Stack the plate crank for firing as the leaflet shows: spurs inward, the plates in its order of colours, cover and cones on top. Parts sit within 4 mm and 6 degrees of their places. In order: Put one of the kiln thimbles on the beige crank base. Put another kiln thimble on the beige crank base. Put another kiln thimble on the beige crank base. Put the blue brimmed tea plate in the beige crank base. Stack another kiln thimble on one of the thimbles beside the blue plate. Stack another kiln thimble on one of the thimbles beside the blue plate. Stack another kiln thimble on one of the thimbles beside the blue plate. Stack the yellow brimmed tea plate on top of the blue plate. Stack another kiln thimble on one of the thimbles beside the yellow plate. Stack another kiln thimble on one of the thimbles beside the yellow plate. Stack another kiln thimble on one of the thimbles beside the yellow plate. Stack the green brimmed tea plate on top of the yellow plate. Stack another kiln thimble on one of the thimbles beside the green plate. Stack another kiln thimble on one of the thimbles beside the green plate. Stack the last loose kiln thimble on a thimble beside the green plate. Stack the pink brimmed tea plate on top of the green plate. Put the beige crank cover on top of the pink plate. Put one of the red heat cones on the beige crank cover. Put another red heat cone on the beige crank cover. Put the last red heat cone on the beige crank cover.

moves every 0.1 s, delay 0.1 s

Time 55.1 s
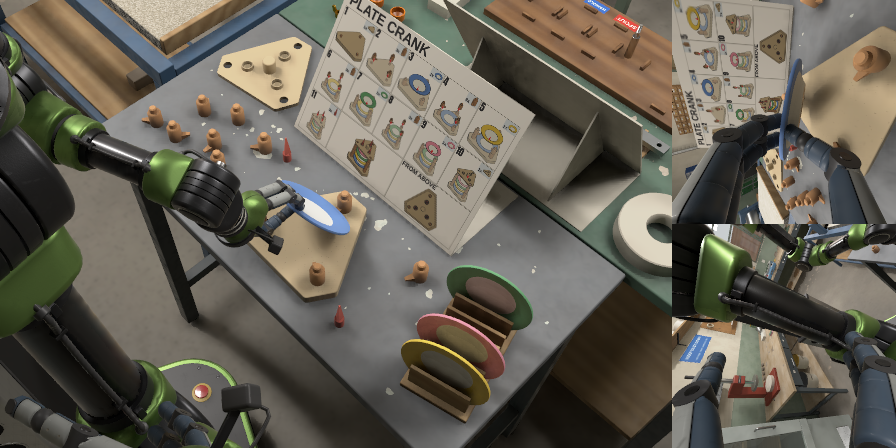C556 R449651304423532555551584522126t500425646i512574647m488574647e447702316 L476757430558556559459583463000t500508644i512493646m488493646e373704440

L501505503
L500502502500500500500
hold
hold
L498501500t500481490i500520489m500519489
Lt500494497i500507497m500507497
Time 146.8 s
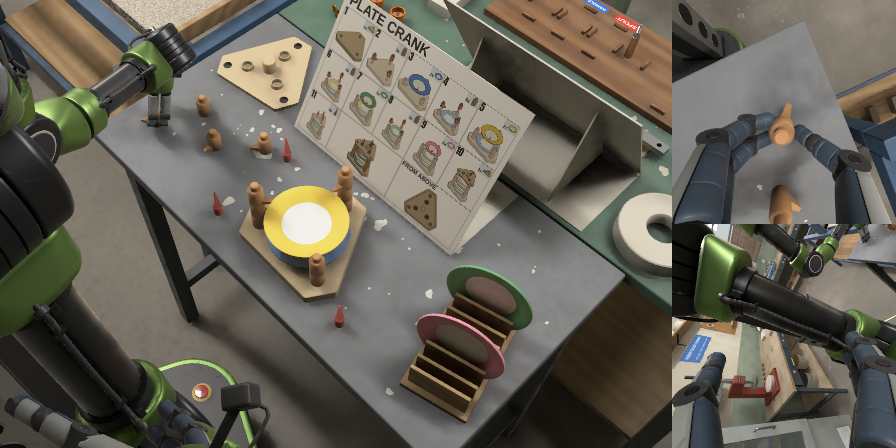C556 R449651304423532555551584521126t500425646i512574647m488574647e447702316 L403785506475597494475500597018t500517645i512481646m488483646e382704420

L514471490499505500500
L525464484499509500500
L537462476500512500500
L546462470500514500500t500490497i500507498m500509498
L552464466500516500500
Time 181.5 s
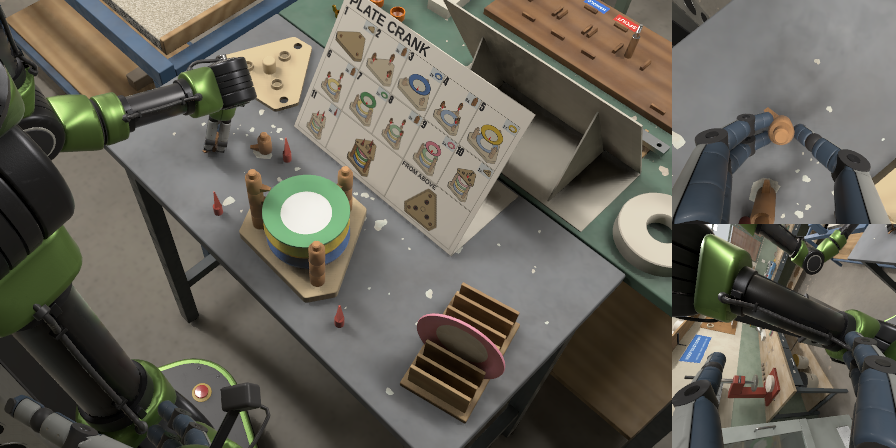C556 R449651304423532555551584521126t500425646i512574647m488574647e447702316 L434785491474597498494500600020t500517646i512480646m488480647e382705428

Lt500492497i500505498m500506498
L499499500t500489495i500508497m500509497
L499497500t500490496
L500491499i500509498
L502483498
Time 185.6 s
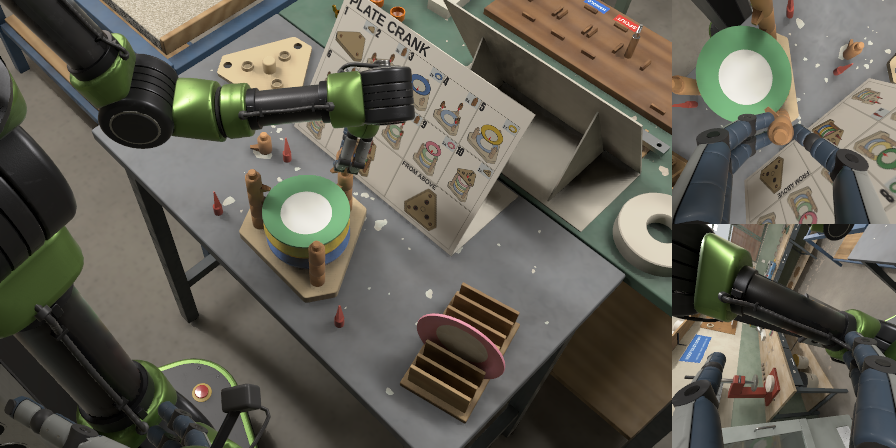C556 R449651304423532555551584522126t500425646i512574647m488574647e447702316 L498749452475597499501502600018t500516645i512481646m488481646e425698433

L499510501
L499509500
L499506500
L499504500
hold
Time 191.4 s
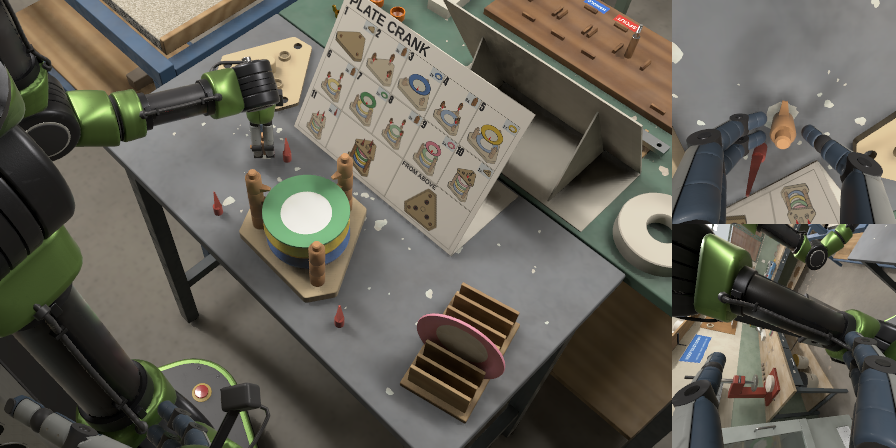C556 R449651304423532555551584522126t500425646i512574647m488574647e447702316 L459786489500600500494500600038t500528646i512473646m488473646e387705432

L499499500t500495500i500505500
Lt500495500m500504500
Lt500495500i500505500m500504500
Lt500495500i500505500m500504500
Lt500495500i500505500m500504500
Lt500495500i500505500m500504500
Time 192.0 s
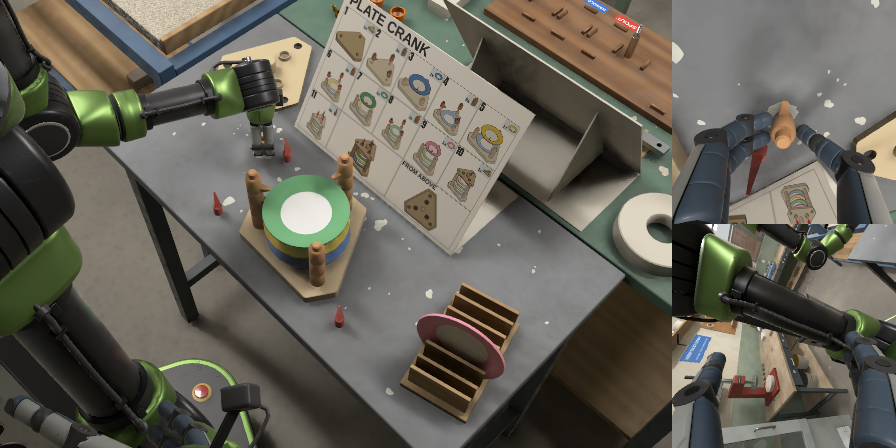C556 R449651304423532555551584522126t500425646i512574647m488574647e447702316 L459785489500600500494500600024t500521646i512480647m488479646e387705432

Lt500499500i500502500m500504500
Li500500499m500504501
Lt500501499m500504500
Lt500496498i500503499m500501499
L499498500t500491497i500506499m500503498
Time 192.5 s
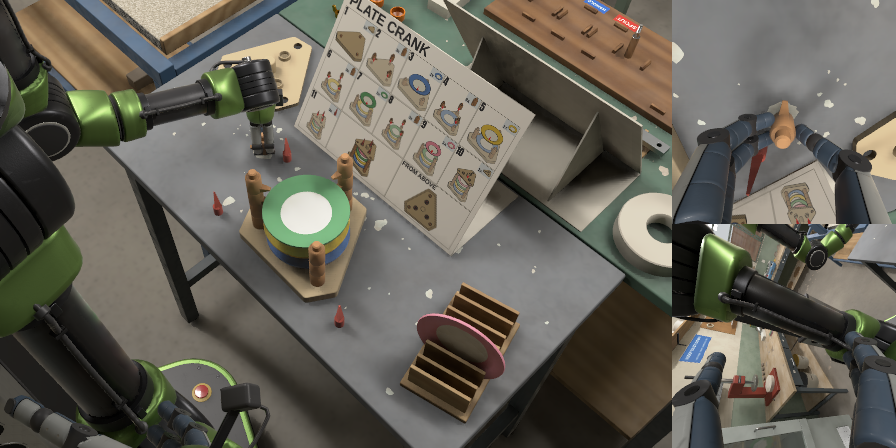C556 R449651304423532555551584522126t500425646i512574647m488574647e447702316 L459785489500600500494500600020t500520646i512481646m488483647e387705432

L499495500
L499486498500502500500i500507498m500504498
L500476494500505500500t500493498m500506498
L501463486500511500500
L503453478500516500500
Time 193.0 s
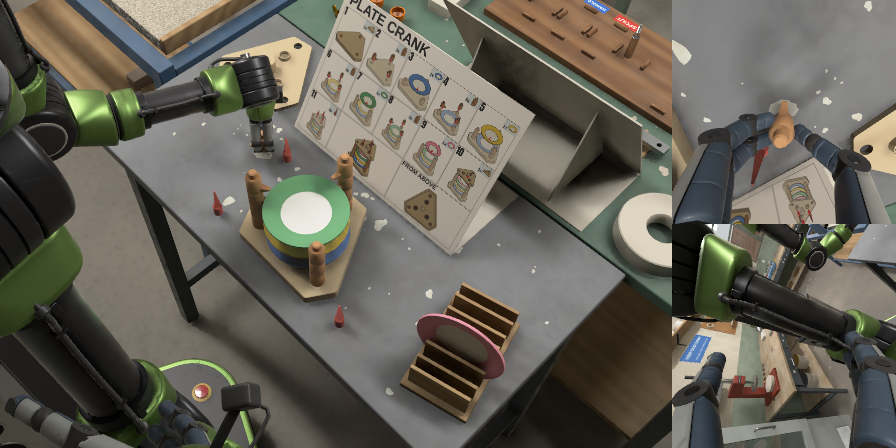C556 R449651304423532555551584521126t500425646i512574647m488574647e447702316 L459782489500600500496500600018t500517645i512482647m488483646e386705431

L505447468500521500500i500508498
L506446460500524500500t500492497i500509497m500506498
L508448455500525500500t500490497m500507498
L509451452500526500500i500510497
L512454450499526500500
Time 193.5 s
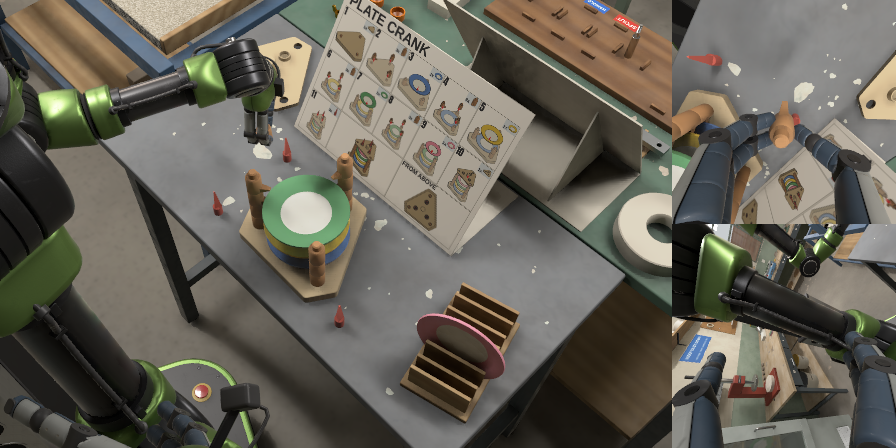C556 R449651304423532555551584522126t500425646i512574647m488574647e447702316 L462762476500600501523499597017t500517645i512482647m488483646e377705428

L514458449499526500500
L516462448499526500500
L518466447499526500500
L521470447499526500500
L522474446499526500500
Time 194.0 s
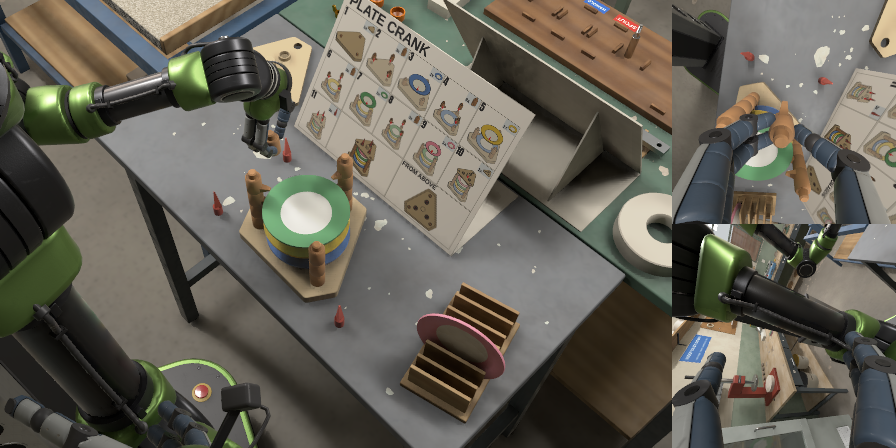C556 R449651304423532555550584522126t500425646i512574647m488574647e447702316 L468745456500600501556499583017t500517645i512482647m488483646e373704431

L523479445499526500500
L523484444499526500500
L522491444499526500500
L521498445499525500500
L519507447499525500500
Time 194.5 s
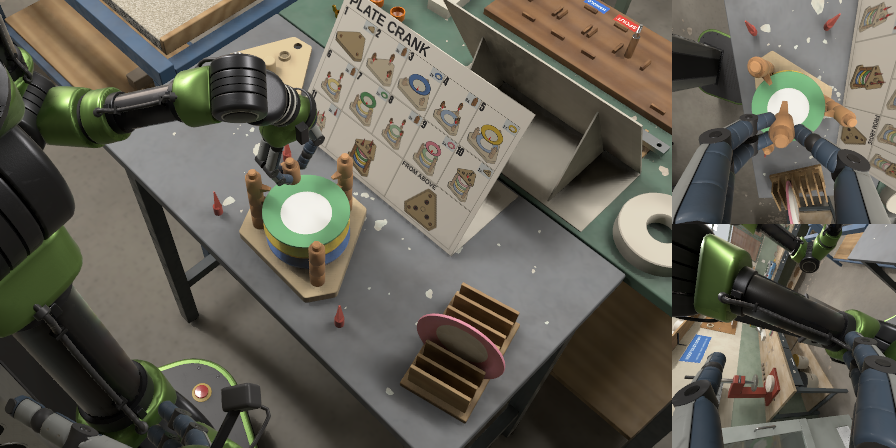C556 R449651304423532555551584522126t500425646i512574647m488574647e447702316 L478737434500600501582499557017t500517645i512482647m488483646e381705434

L517514452499524500500
L513521461499522500500
L509525472499518500500
L505524484499512500500
L502519492499507500500
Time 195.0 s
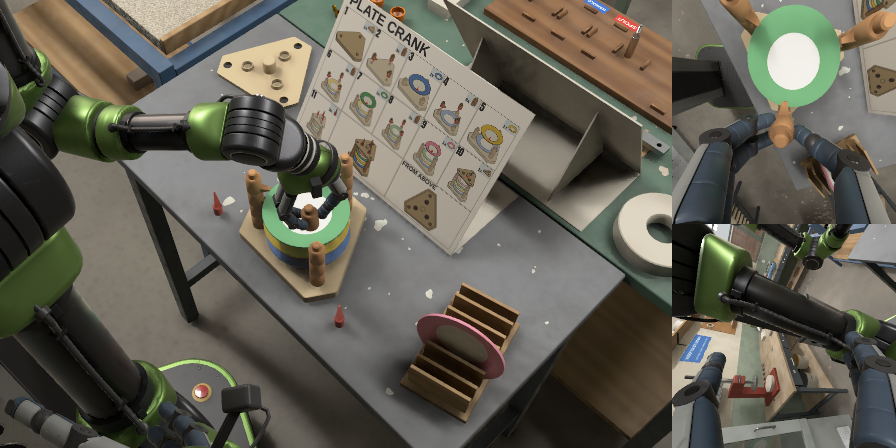C556 R449651304423532555551584522126t500425646i512574647m488574647e447702316 L485743416500600501596500529017t500517645i512482647m488483646e387705433

hold
L499505499
hold
hold
Lt500491497i500511496
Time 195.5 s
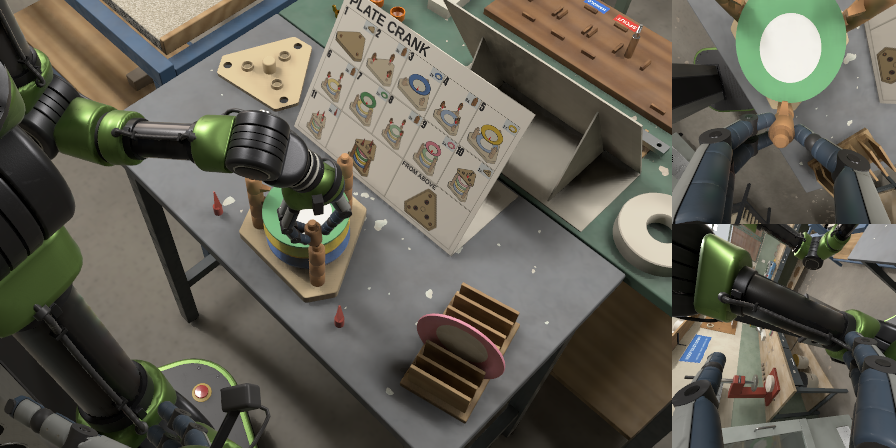C556 R449651304423532555551584522126t500425646i512574647m488574647e447702316 L486748413500600500597500523017t500517645i512482647m488483646e387705433

hold
L499500501
L501502500500499500500
L502505500500497501500
L503508499500496501500
L502510500
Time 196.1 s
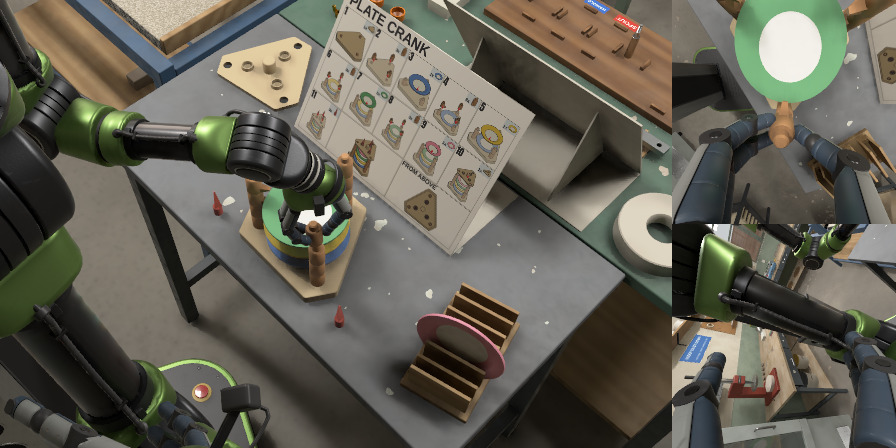C556 R449651304423532555551584522126t500425646i512574647m488574647e447702316 L487749413499600500597501524017t500517645i512483647m488484646e388705433

L500511500
L499510501
L498508502
L498506502
hold
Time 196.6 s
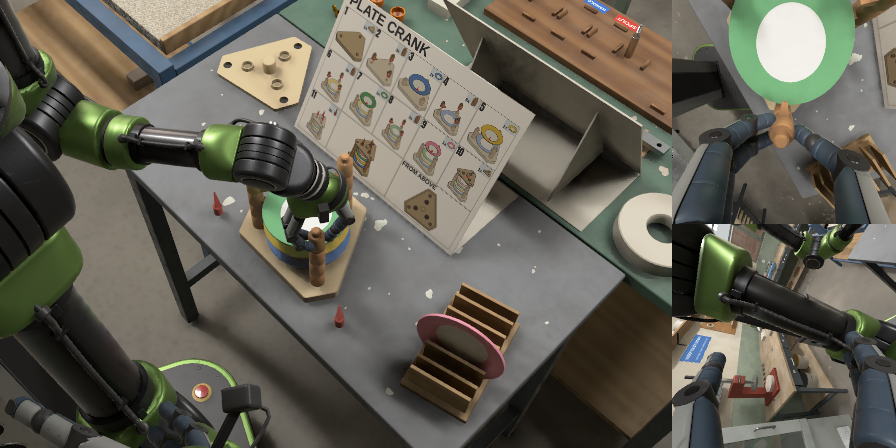C556 R449651304423532555551584522126t500425646i512574647m488574647e447702316 L488753413499600500596501526017t500517645i512483647m488484646e389705433

hold
hold
Lt500496499i500505498m500504499
L499502501t500499500i500500501m500500501
Lt500501500i500498500m500498500
L498501501t500503500i500497500m500497500
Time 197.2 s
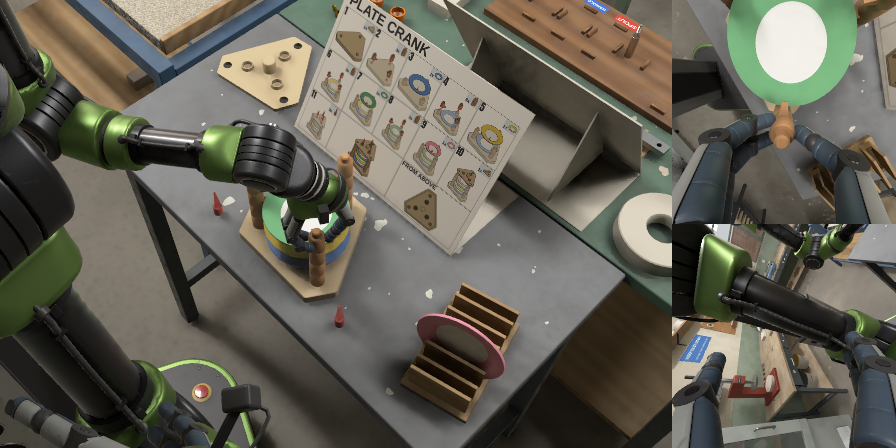C556 R449651304423532555551584522126t500425646i512574647m488574647e447702316 L488754413499600500596501526018t500518646i512482647m488483646e389705433

L498495501t500504500i500497500m500496500
L498487500t500508500i500493500m500493500
L499475500500499500500t500506500i500495500
L500466499
L503461497499496499500
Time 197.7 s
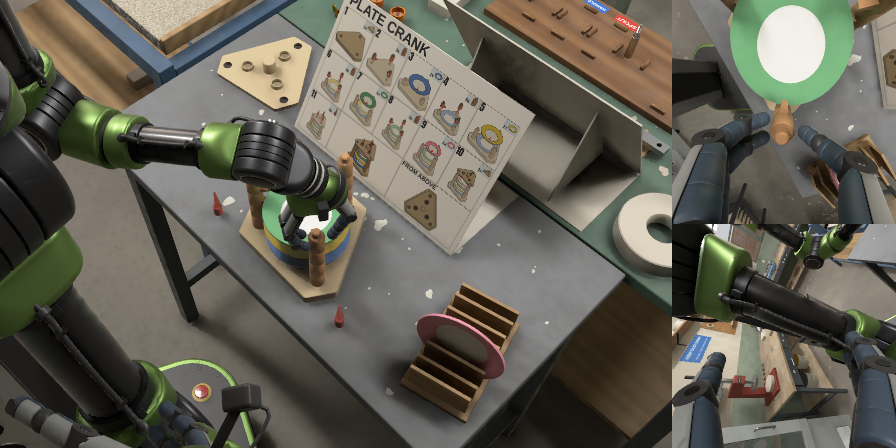C556 R449651304423532555551584522126t500425646i512574647m488574647e447702316 L487751413499600500596501527032t500525646i512476647m488476647e389705433

L508461493498493499500
L519465486497488497500
L531471478496484497500
L542480469494481496500
L550489463493478495500
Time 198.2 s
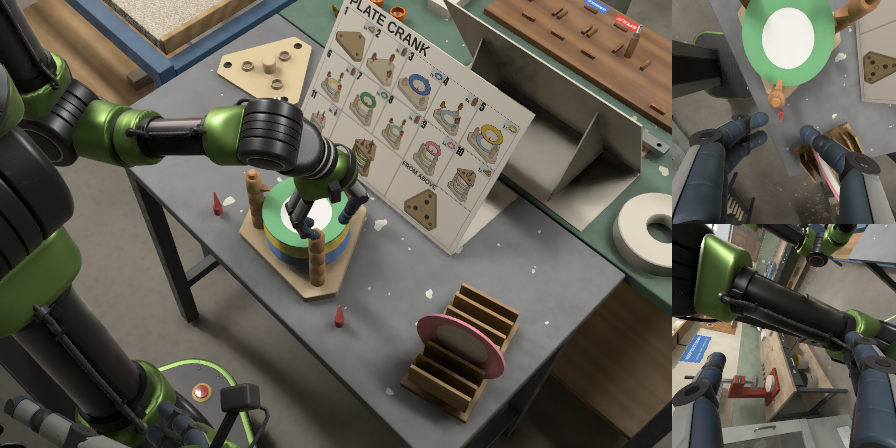C556 R449651304423532555551584522126t500425646i512574647m488574647e447702316 L493736410501600498593500537034t500526646i512475647m488475647e397705430

L554500459493477494500
L555509459493476494500
L554517459493476494500
L553520459493476494500
L552520460493477494500
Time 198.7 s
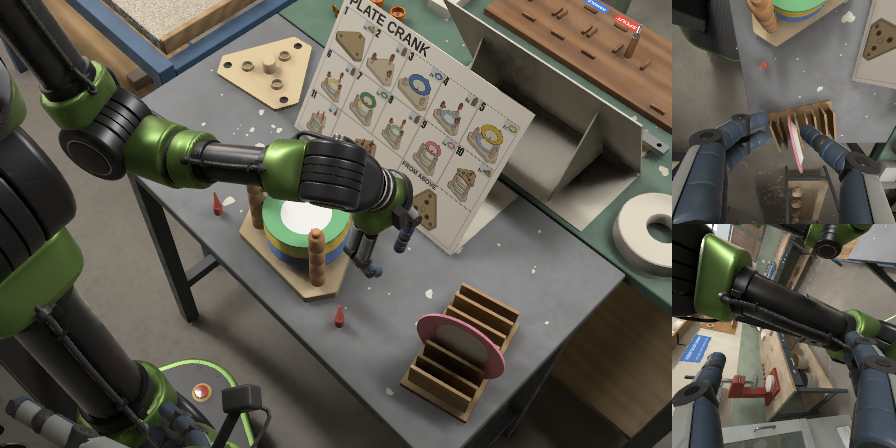C556 R449651304423532555551584522126t500425646i512574647m488574647e447702316 L515737394510599490576499565035t500526646i512475647m488475647e418700421

L550518463494478494500
L541513470495482495500
L529509478496487496500
L516504487498492497500
hold
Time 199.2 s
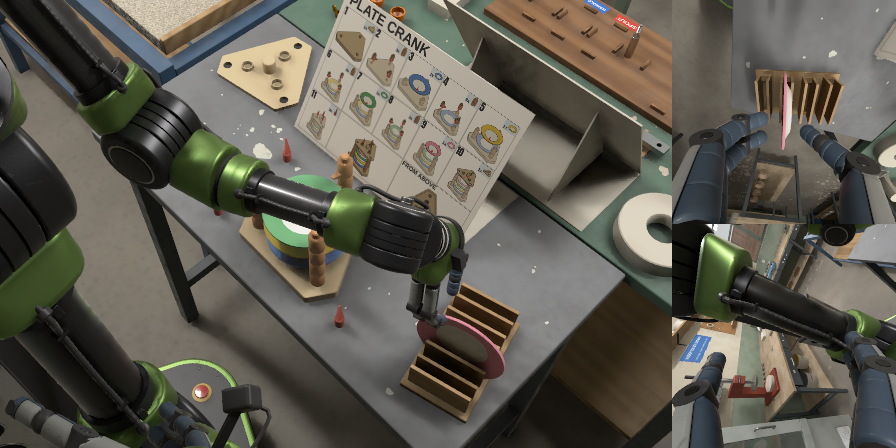C556 R450651304423532555550584522126t500425646i512574647m488574647e447702316 L535744380520597487555500583035t500526646i512475647m488475647e435690410

hold
hold
hold
hold
L501504500499501500500t500499500i500501500m500501500
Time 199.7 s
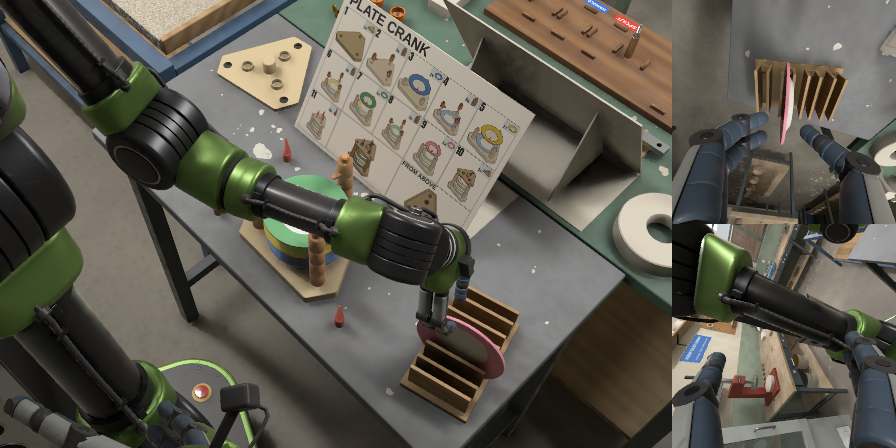C556 R449651304423532555551584522126t500425646i512574647m488574647e447702316 L537744379522597487552500585035t500526646i512475647m488475647e437688409

L503509500498501501500t500495499i500504499m500503499
L504515499497501501500t500496500i500504500m500503500
L505519499t500497500i500502500m500502500
L504519498t500494498i500505499m500505499
L503516498499500500500t500499500i500501500m500501500
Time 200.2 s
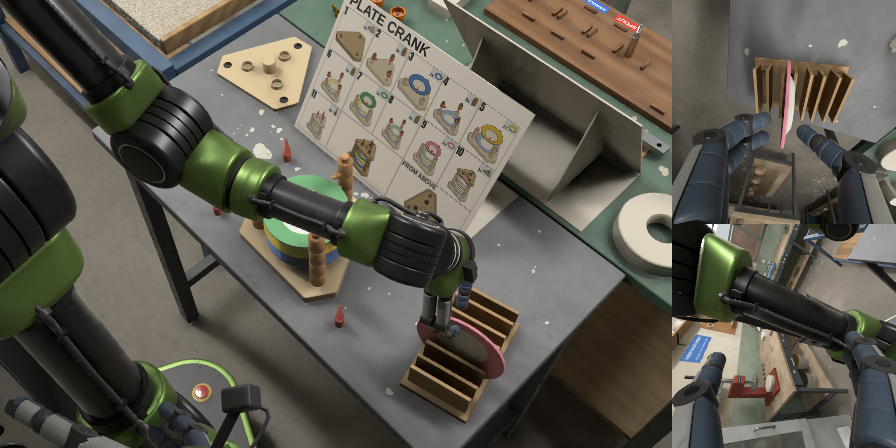C556 R449651304423532555551584522126t500425646i512574647m488574647e447702316 L538749378521597485553502585028t500522645i512478646m488477646e439687409

L501510499t500496499i500504499m500503499
Lt500503501i500499501m500500501
hold
Lt500503501
Li500499500
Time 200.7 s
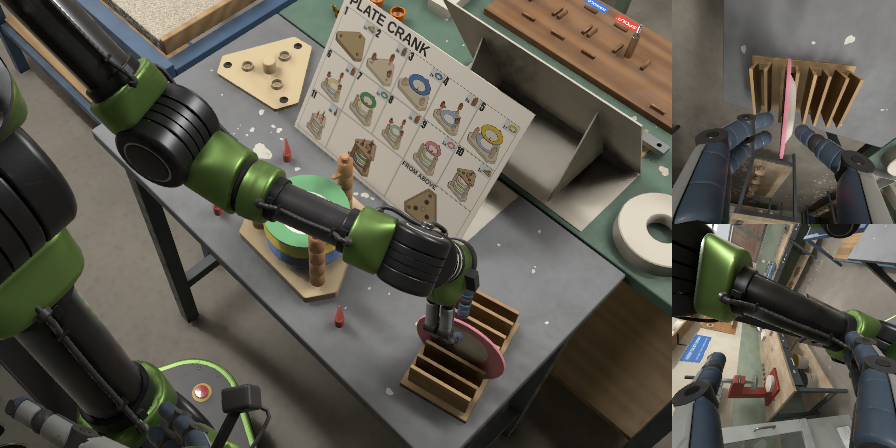C556 R449651304423532555551584522126t500425646i512574647m488574647e447702316 L540753378521596484553503585024t500521645i512480647m488479647e441685408

hold
Lt500495500i500506500m500505500
Li500505500
Lt500495500i500505500m500506500
Lt500495500i500506500m500506500
Lt500495500m500506500
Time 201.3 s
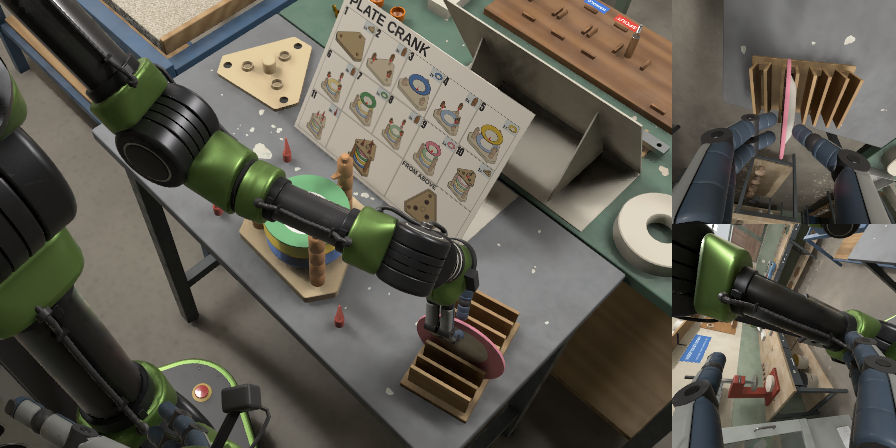C556 R449651304423532555551584522126t500425646i512574647m488574647e447702316 L540753378521596484553503585016t500517645i512484647m488485647e441685408

Lt500495500i500506500m500506500
Lt500495500i500506500m500506500
Lt500495500i500506500m500506500
Lt500495500i500506500m500506500
Lt500495498i500505498m500505498
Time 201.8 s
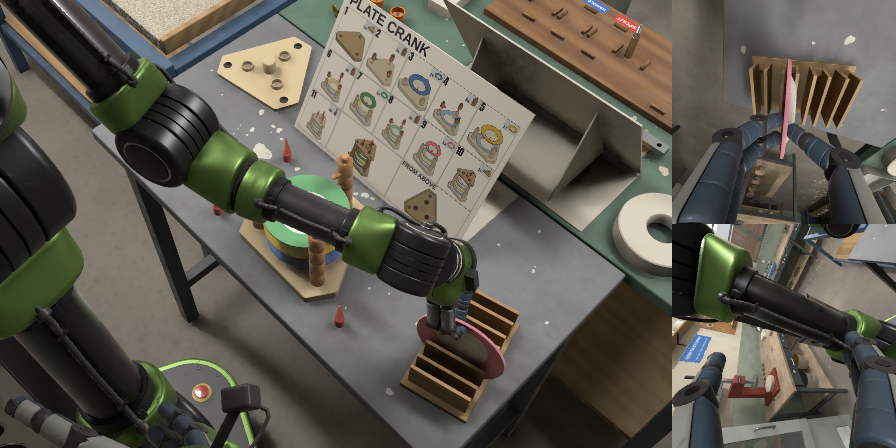C556 R449651304423532555551584522126t500425646i512574647m488574647e447702316 L540753378521596484553503585002t500511646i512492647m488492648e441685408

Lt500483491i500514493m500514493
Lt500473482i500522487m500522487
Lt500471480i500524486m500524486
Lt500471481i500525486m500525486
L499496501i500524486
L499494501
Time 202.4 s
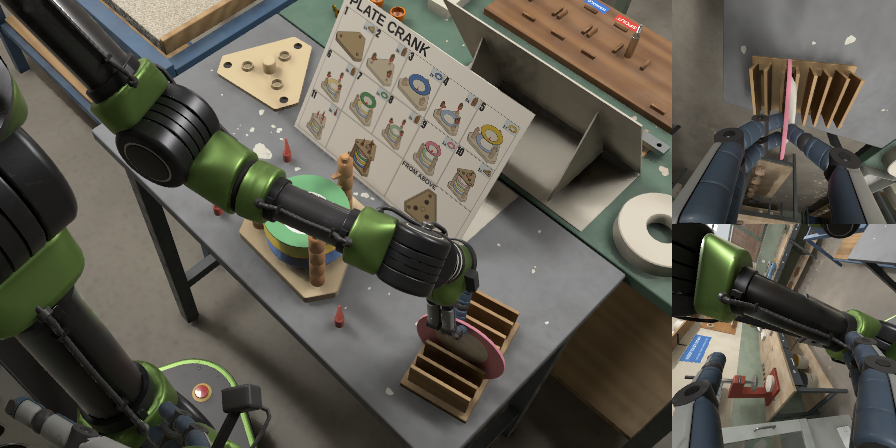C556 R449651304423532555551584522126t500425646i512574647m488574647e447702316 L540753378521596484553503585000t500508644i512494647m488494647e441685408

L499485501
L499473501
L499458500
L498445500
L498436500
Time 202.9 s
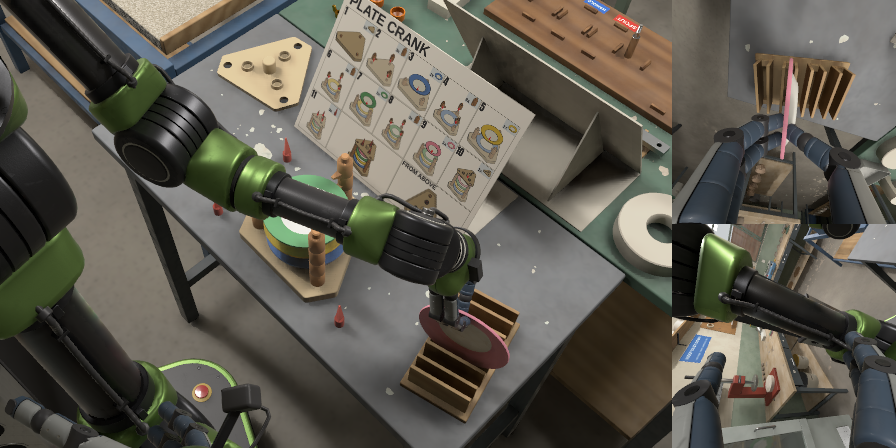C556 R449651304423532555550584522126t500425646i512574647m488574647e447702316 L540744378521596484553503585000t500508644i512494646m488494647e440686408

L498433500
L498435501499499499500
L496440503498496499500
L493451507496492497500
L488465513494487496500
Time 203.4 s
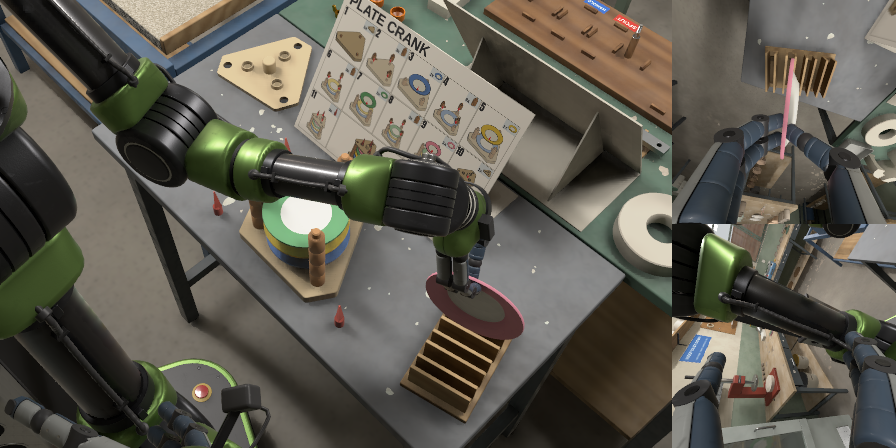C556 R449651304423532555550584522126t500425646i512574647m488574647e447702316 L539719378522596483551503586000t500508644i512494646m488494647e441685408

L483480518492483494500
L478492522491480494500
L476500525490479493500
L475506525490478493500
L476509525490478492500
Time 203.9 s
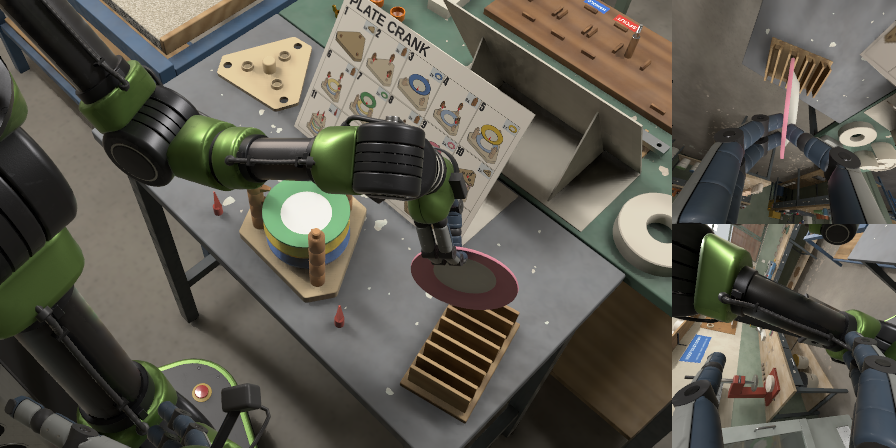C556 R449651304423532555551584522126t500425646i512574647m488574647e447702316 L533713385535591479529510595000t500508644i512494646m488494647e435690412

L476510524490478492500
L476511523489478492500
L475511522489477493500
L475512521489477493500
L475511520490477493500
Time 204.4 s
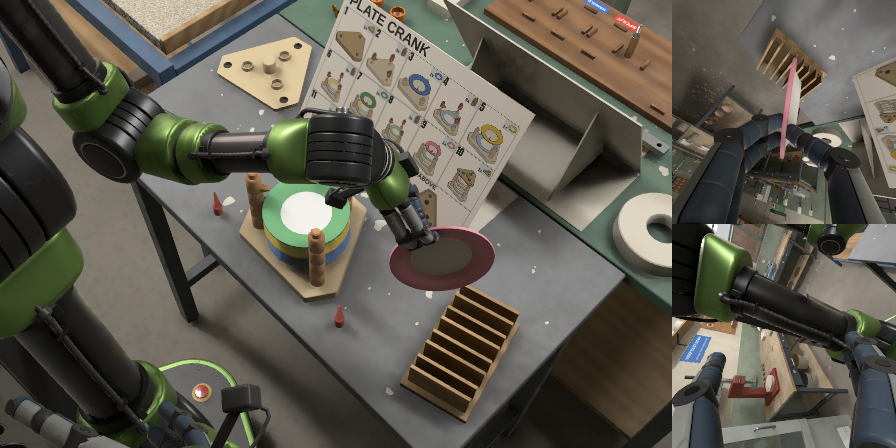C556 R449651304423532555551584522126t500425646i512574647m488574647e447702316 L524718394551583480500523597000t500508644i512494646m488493647e422698419

L475512520490478492500
L476512519490478492500t500472483m500526485
L475512518490478492500
L475511517489478492500
L475510517489478492500
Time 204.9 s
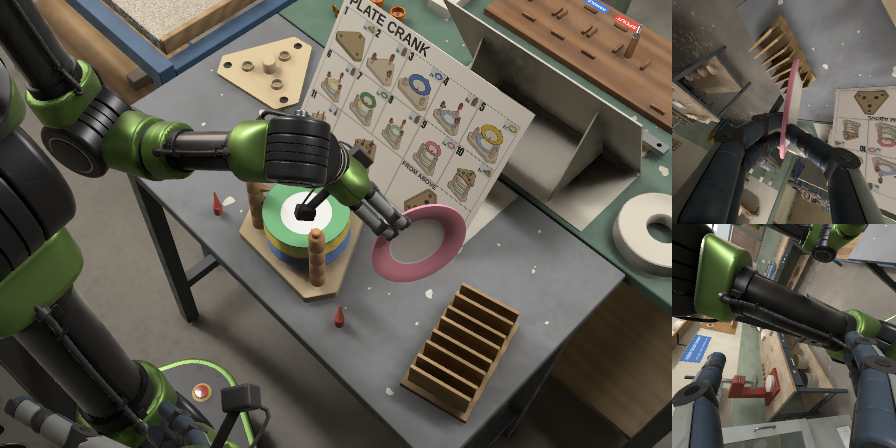C556 R449651304423532555551584522126t500425646i512574647m488574647e447702316 L514723401565575487474538589000t500508644i512494646m488493647e409703424

L475509516489478492500
L475507516490477492500
L475506516490477493500
L475504517489478493500
L475502517489478492500
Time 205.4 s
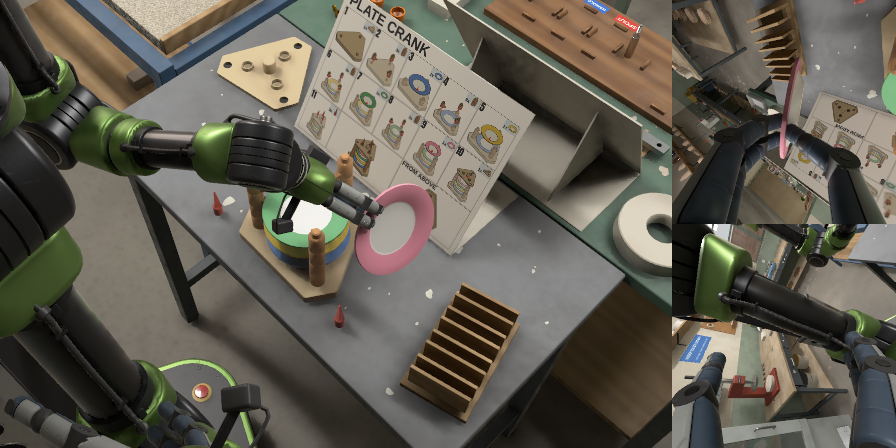C556 R449651304423532555551584522126t500425646i512574647m488574647e447702316 L505726408575566499454554571000t500508644i512493646m488493647e397705429

L475500517489478492500
L476497516490478492500
L476496516490478492500
L477495515490477492500
L477493515489477492500
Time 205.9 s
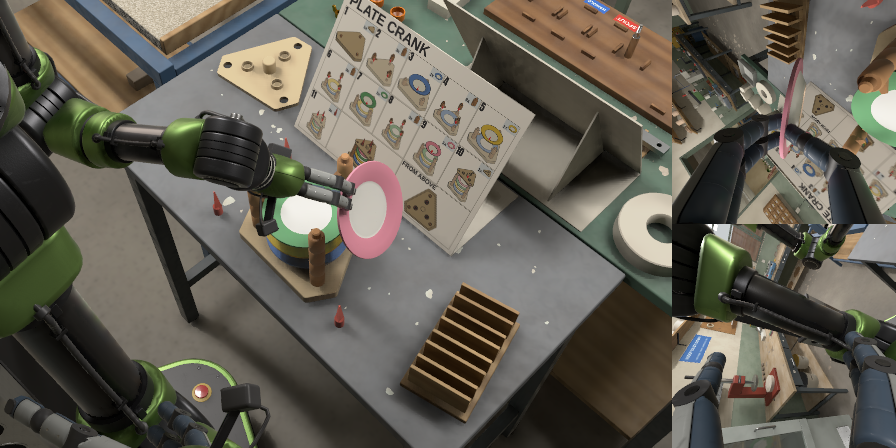C556 R449651304423532555551584522126t500425646i512574647m488574647e447702316 L496726414580558514443568545000t500508644i512493647m488493647e387705433

L478492515489477492500
L478491514489478492500
L478491514490478492500
L479491514490478492500t500473484i500525486m500527484
L479491514490478492500
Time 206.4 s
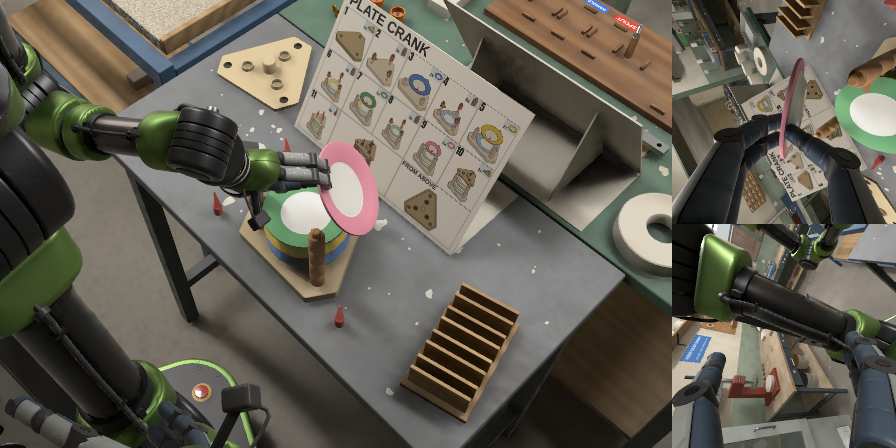C556 R449651304423532555551584522126t500425646i512574647m488574647e447702316 L487723420579552532441579516000t500508644i512493647m488493647e380705437

L479491514489478492500
L479492514489478492500
L479494514489477492500
L480497514489477492500
L481503512490479493500
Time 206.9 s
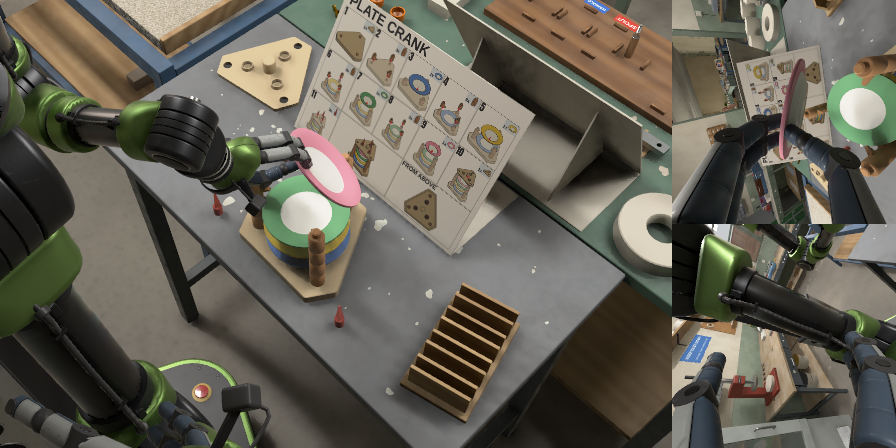C556 R449651304423532555550584522126t500425646i512574647m488574647e447702316 L479720426572550548450586486000t500508644i512493647m488493647e376704439

L485509510491481493500
L489512507493485494500
L493513505496490496500
L496510502498494498500
hold
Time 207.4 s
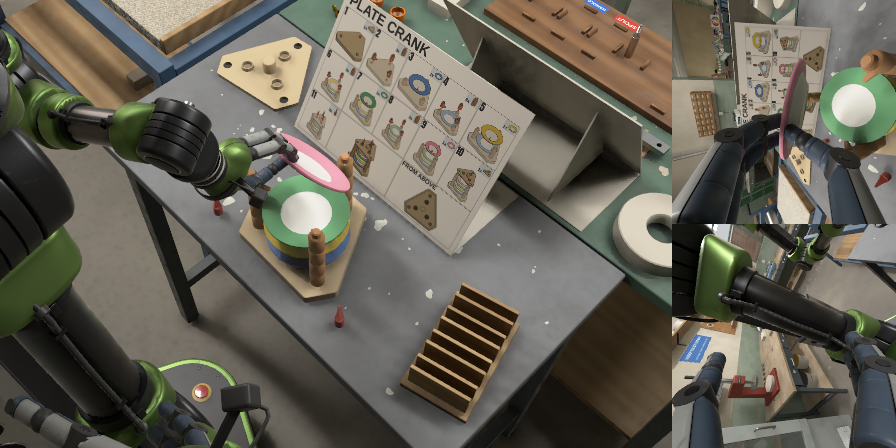C556 R449651304423532555551584522126t500425646i512574647m488574647e447702316 L474723429564550558462587467000t500508644i512493647m488493647e372704441

L498502500
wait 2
L499502500
L500505500501499500500
L501509501501498501500t500474485i500526485m500527483
L501512501502498501500
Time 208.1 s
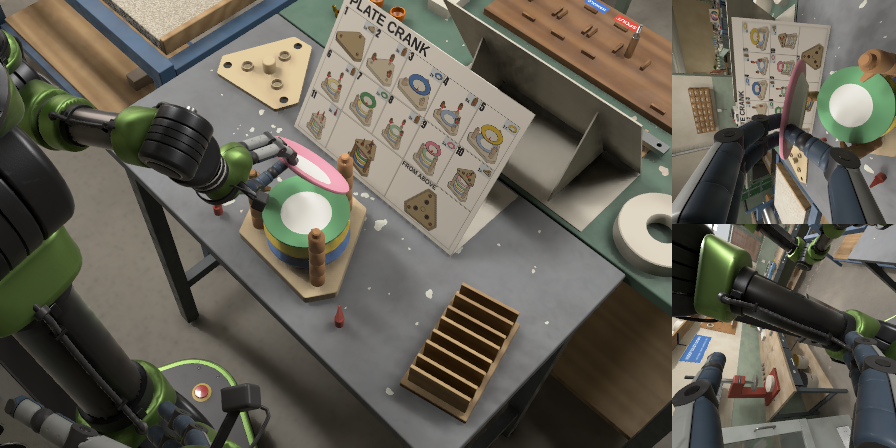C556 R449651304423532555551584522126t500425646i512574647m488574647e447702316 L474725429563550560463587466000t500508644i512493647m488493647e372703441

L502512502
L502510502501499501500
L502508503
L502506503
L501505503
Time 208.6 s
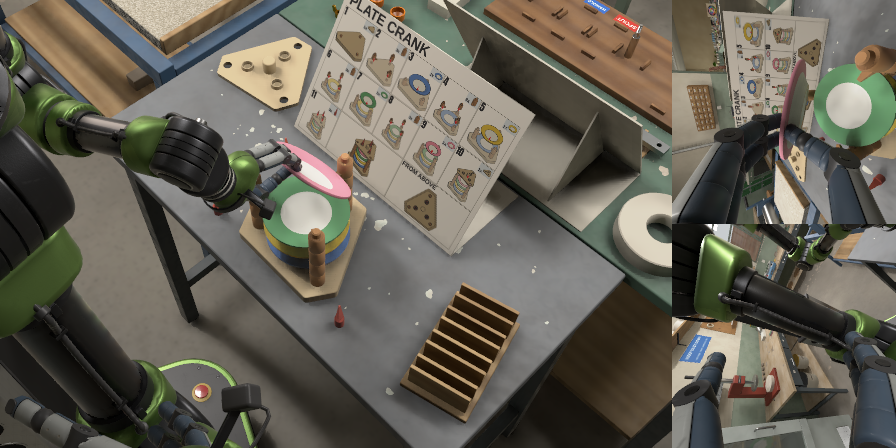C556 R449651304423532555551584522126t500425646i512574647m488574647e447702316 L476730430561550562462586467000t500508644i512493647m488493647e373704441

L501504503
hold
hold
hold
L498500500t500480490i500520489m500521488
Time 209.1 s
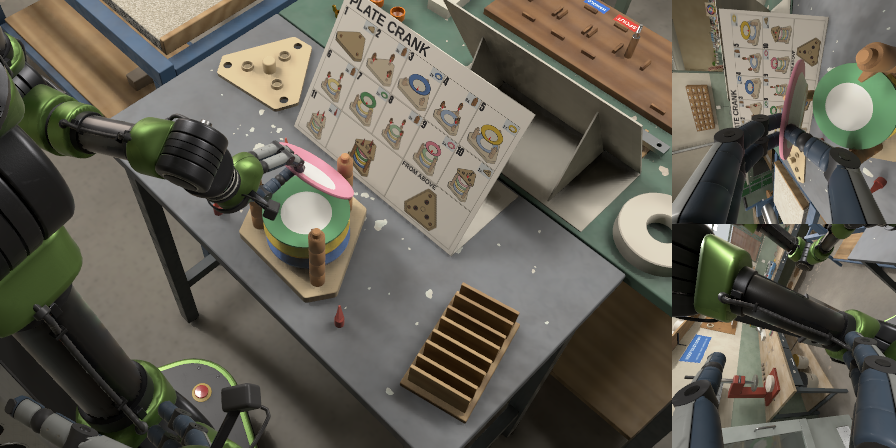C556 R449651304423532555551584522126t500425646i512574647m488574647e447702316 L476732431561550562462586467000t500508644i512493647m488493647e373704440

L498501500t500493497i500507497m500508497
L497501499t500501500i500499500m500499500
L497501499t500502500i500498500m500498500
L496503498499501499500t500503500i500497500m500497500
L494507497498502498500t500503499i500496499m500496499
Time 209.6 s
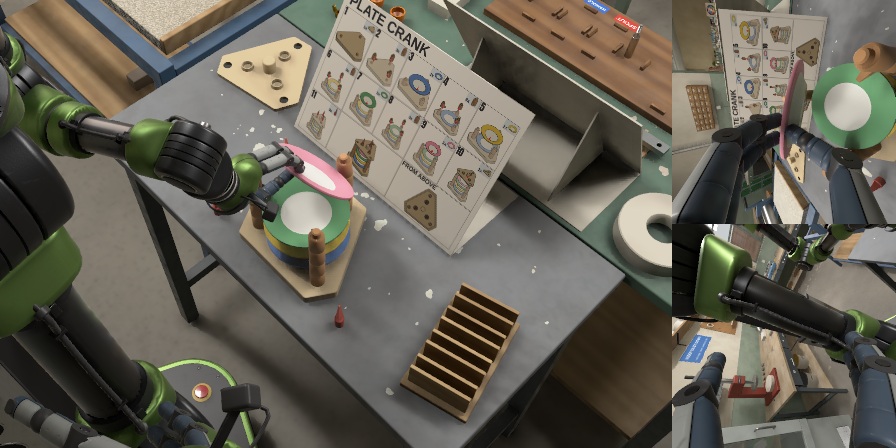C556 R449651304423532555551584522126t500425646i512574647m488574647e447702316 L476732430561550562462586467003t500511645i512491647m488491647e373704440

L491512495498502498500t500511500i500490499m500490499
L489516494498502498500t500512501
L489519493t500511501i500494500
L490521493t500507500
L491522494t500504500
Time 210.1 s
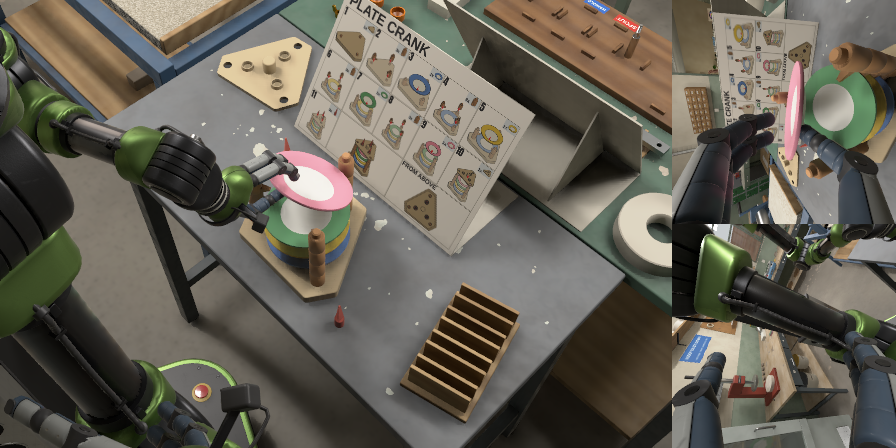C556 R449651304423532555551584522126t500425646i512574647m488574647e447702316 L473738428563550559463587466026t500525645i512482646m488482646e370703443

L492522494t500501500
L493521495t500498500
L494520496t500497500
L495518497t500496500
L495517498t500495500
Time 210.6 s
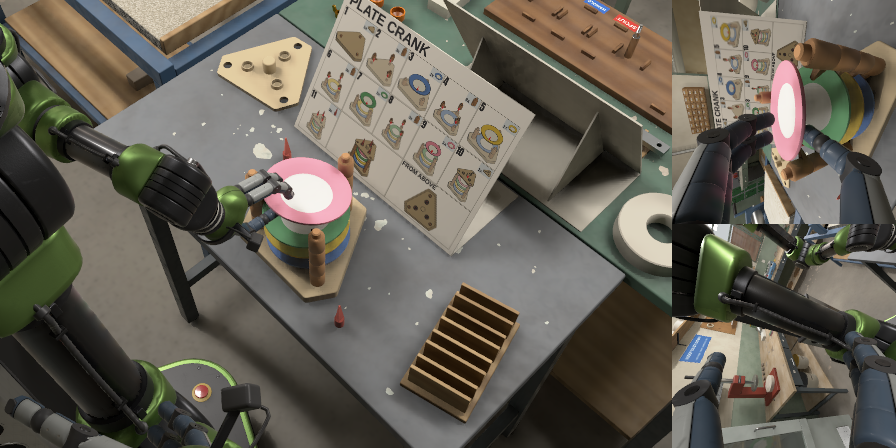C556 R449651304423532555551584522126t500425646i512574647m488574647e447702316 L471747425563550559464587466029t500527646i512481646m488481646e369703445

L497513499t500495500
L497510500t500496500
L498506500t500496500
hold
hold
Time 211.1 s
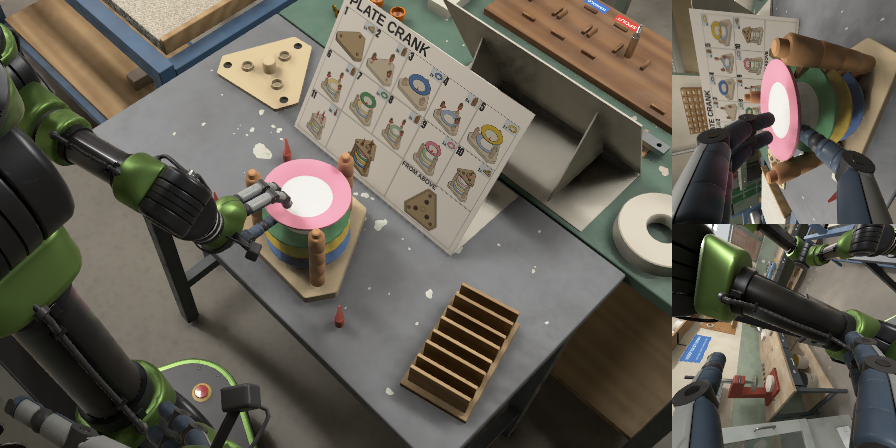C556 R449651304423532555551584522126t500425646i512574647m488574647e447702316 L470751425563550559463587466024t500522646i512481646m488481646e369702445

hold
Lt500499499
hold
L499500500
L499501500t500500499
L499503499
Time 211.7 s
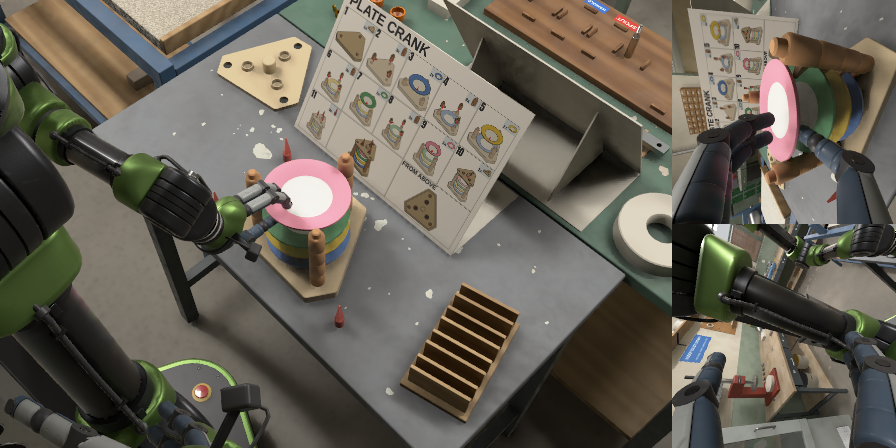C556 R449651304423532555551584522126t500425646i512574647m488574647e447702316 L470752425563550559463587466023t500521645i512481646m488481646e369702445

L498505499
L498507499
L498507499500499500500t500499500
L498508499
L498507499
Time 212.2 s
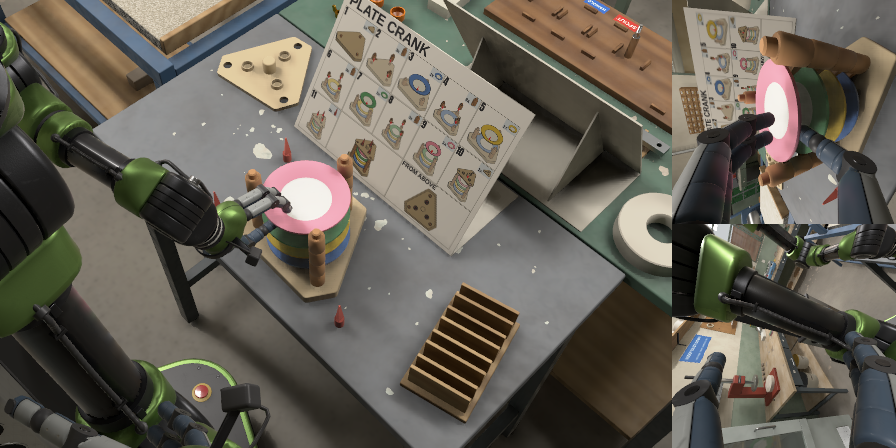C556 R449651304423532555551584522126t500425646i512574647m488574647e447702316 L470754424563550559463587466024t500522645i512481646m488481646e370703445

L496506498
L494504496
L491502494499500501500t500499500
L488499492497500503500
L488495492494500507500
